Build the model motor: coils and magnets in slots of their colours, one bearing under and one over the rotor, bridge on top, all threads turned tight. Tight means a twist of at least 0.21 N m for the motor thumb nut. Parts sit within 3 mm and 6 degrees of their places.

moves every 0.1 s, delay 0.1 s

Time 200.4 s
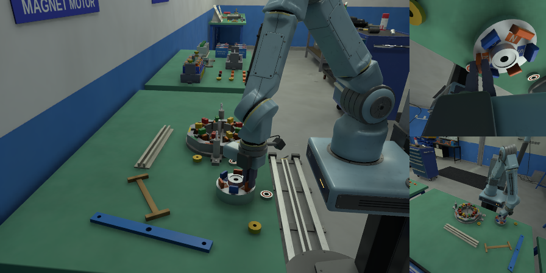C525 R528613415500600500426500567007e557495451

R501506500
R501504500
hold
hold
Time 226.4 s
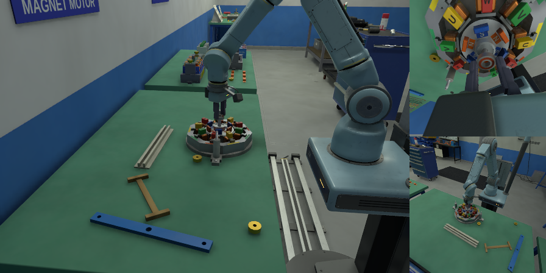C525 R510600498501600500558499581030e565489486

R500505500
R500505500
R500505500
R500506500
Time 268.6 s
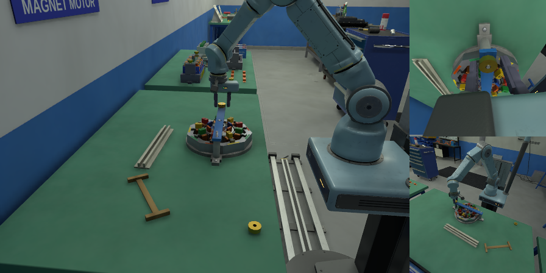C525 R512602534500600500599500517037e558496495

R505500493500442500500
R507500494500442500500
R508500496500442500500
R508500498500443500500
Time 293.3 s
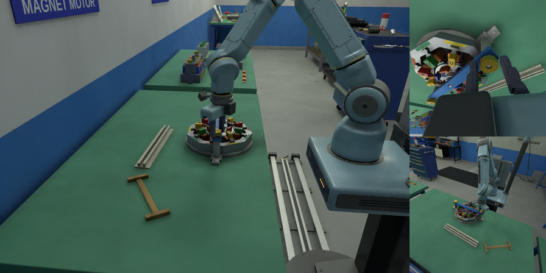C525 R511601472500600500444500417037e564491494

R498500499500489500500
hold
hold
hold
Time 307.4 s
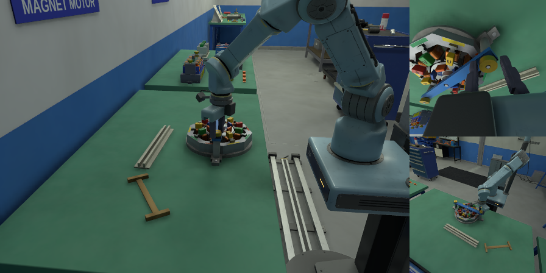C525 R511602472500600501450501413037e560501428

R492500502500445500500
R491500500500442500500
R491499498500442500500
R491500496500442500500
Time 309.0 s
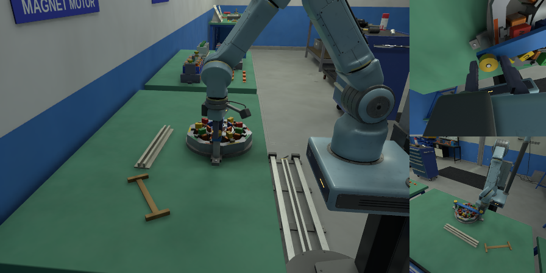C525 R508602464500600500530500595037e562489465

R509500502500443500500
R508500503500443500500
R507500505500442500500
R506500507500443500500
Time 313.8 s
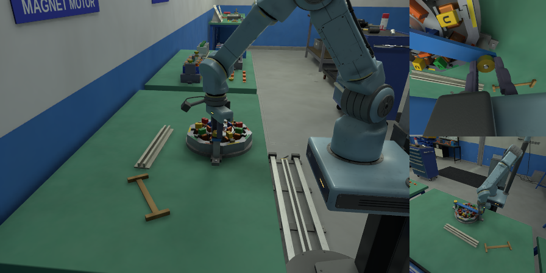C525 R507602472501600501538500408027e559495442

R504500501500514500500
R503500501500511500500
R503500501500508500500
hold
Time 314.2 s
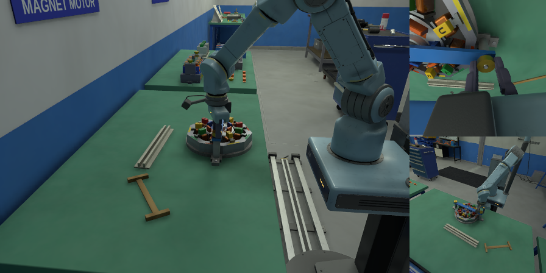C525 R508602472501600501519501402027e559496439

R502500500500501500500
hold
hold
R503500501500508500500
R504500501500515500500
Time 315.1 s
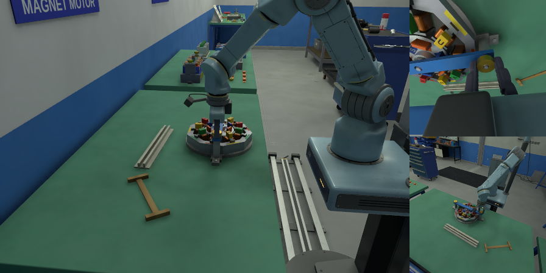C525 R509602472501600501493501400027e559497436

hold
R503500501500508500500
R504500500500516500500
R505500500500517500500
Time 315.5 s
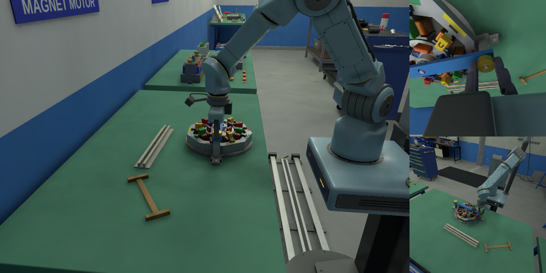C525 R509602472501600501486501401027e559498435

R504500500500515500500
R504500500500509500500
hold
hold
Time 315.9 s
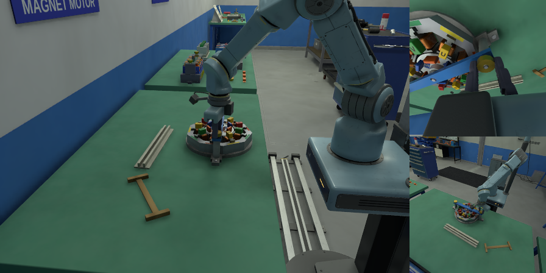C525 R510602472501600501465501406027e559499432

R504500500500507500500
R505500500500515500500
R505500500500517500500
R505500500500515500500
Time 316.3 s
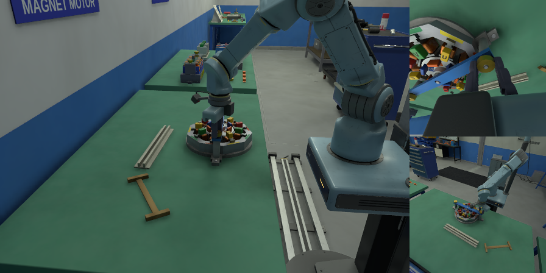C525 R510602472501600501455501411027e560500430

R504500500500510500500
hold
hold
R504500500500505499500
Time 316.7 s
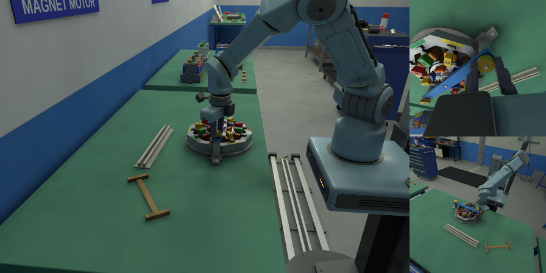C525 R511602471500600501443501418027e560501428

R504500500500510499500
R504500500500511500500
R504500500500509500500e500506491
R504500500500506499500
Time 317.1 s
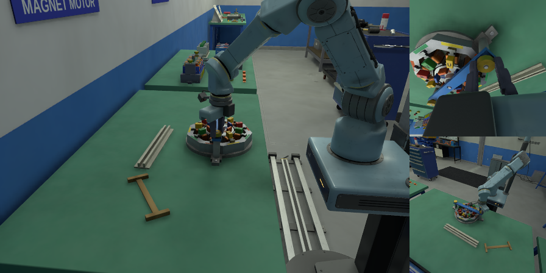C525 R511602471500600501435501424027e560502426

hold
hold
R501500500500500500500
hold
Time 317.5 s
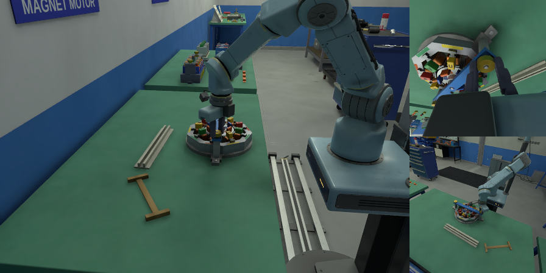C525 R511602471500600501432501427027e560503425

hold
hold
R500500500
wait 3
R500500500500500500511
hold
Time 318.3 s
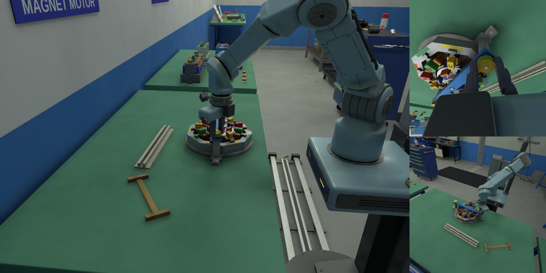C525 R511602471500600501432501426027e559503425

hold
hold
hold
R501498500500501500500
R502495500e503501496
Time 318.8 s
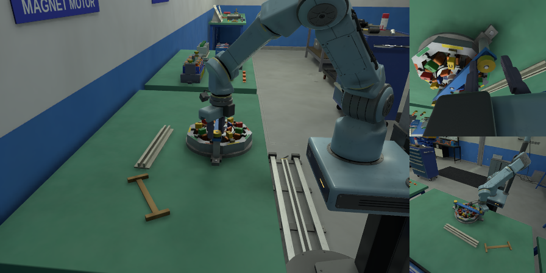C525 R511602471500600501432501426038e559503425

R502485501500501499500e506500492
R501472500500501499512e512495492
R500462500e517491493
R500455500e518492492
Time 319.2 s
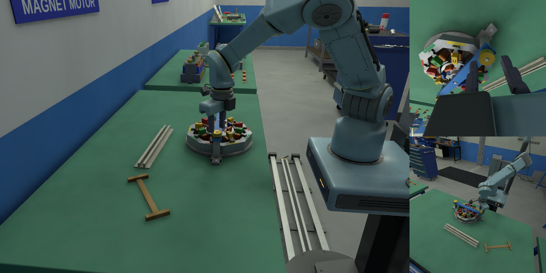C525 R512595471501600501431501428038e563502422

R500458500e516491495
R500463500e512495495
R500476501e505500494
R499491500500500500500e501502496
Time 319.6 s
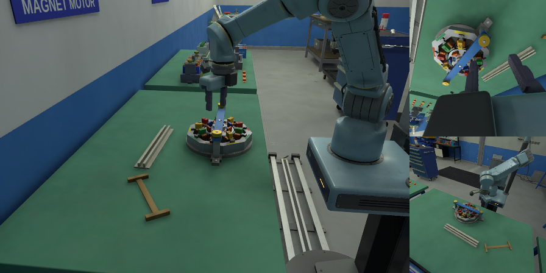C525 R512577471501600501431501428050e570499420

R499499500
hold
hold
R500500500
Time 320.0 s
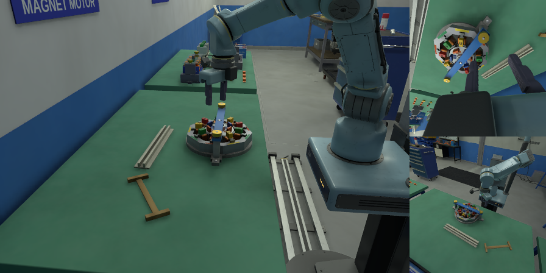C525 R512575471500600501431501428050e570499418

hold
hold
hold
hold
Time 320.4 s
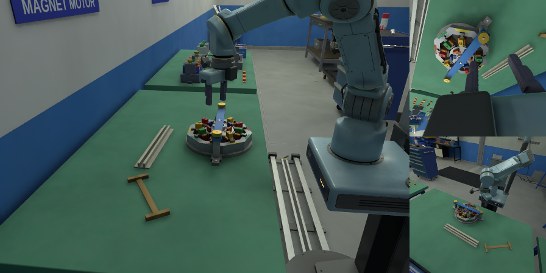C525 R512575471501600501431501428050e570499419

hold
hold
hold
hold
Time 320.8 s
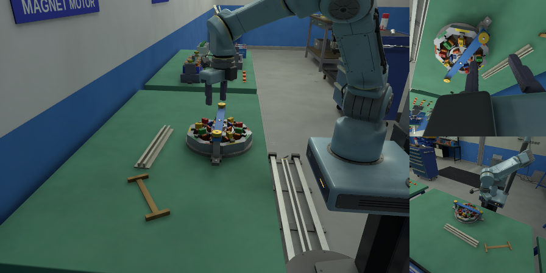C525 R512575471501600501431501428050e570499419

done
